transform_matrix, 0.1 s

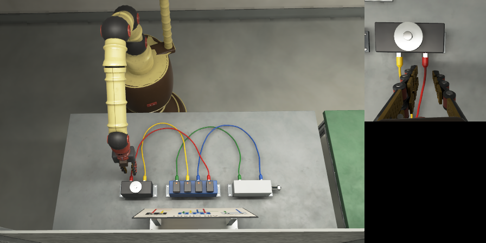R 627 -209 97, 14 -5 -99, -27 -96 1, 30. Base. Camera 1115 -87 1546, -40 12 -91, 33 94 -2
matrix: 0.952 -0.270 0.144 0.627 -0.266 -0.963 -0.048 -0.209 0.151 0.008 -0.988 0.097; gripper: 0.030
base: 0.000 0.000 0.000

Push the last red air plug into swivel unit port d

matrix: 0.923 -0.280 0.263 0.596 -0.265 -0.960 -0.092 -0.198 0.278 0.016 -0.960 0.133; gripper: 0.070
